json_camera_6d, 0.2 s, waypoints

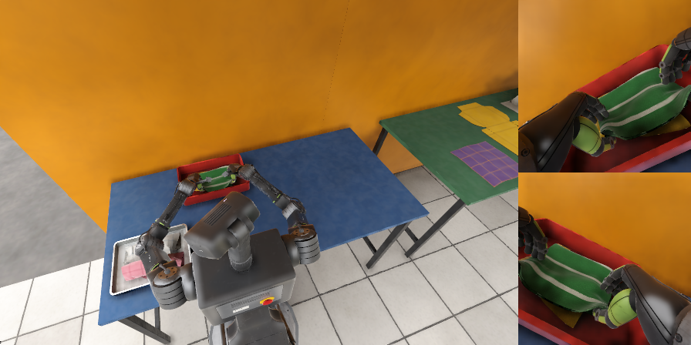R -161 32 1395, -28 59 75, -31 -80 51, 36, tips 15 21 125, 21 72 126, 4 73 125, -13 73 122, -28 75 109. L -318 74 1358, 16 48 86, 31 81 -50, 36, tips 15 -21 124, 21 -72 125, 4 -72 126, -12 -72 121, -28 -75 109. Base. Camera 1909, -2 -67 -74
{"right": {"position": [-0.161, 0.032, 1.395], "rotation": [-0.906, 0.091, -0.414, -0.315, -0.799, 0.513], "gripper": 0.036, "thumb": [0.015, 0.021, 0.125], "index": [0.021, 0.072, 0.126], "middle": [0.004, 0.073, 0.125], "ring": [-0.013, 0.073, 0.122], "little": [-0.028, 0.075, 0.109]}, "left": {"position": [-0.318, 0.074, 1.358], "rotation": [0.938, -0.345, 0.018, 0.307, 0.807, -0.505], "gripper": 0.036, "thumb": [0.015, -0.021, 0.124], "index": [0.021, -0.072, 0.125], "middle": [0.004, -0.072, 0.126], "ring": [-0.012, -0.072, 0.121], "little": [-0.028, -0.075, 0.109]}, "base": [0.000, 0.000, 0.000]}

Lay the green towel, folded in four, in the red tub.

{"right": {"position": [-0.160, 0.033, 1.392], "rotation": [-0.906, 0.091, -0.414, -0.315, -0.799, 0.512], "gripper": 0.036, "thumb": [0.015, 0.021, 0.125], "index": [0.021, 0.073, 0.126], "middle": [0.004, 0.073, 0.125], "ring": [-0.012, 0.073, 0.122], "little": [-0.028, 0.075, 0.109]}, "left": {"position": [-0.318, 0.075, 1.354], "rotation": [0.938, -0.346, 0.018, 0.307, 0.807, -0.505], "gripper": 0.036, "thumb": [0.015, -0.021, 0.124], "index": [0.021, -0.073, 0.125], "middle": [0.004, -0.072, 0.126], "ring": [-0.013, -0.072, 0.122], "little": [-0.028, -0.075, 0.109]}, "base": [0.000, 0.000, 0.000]}
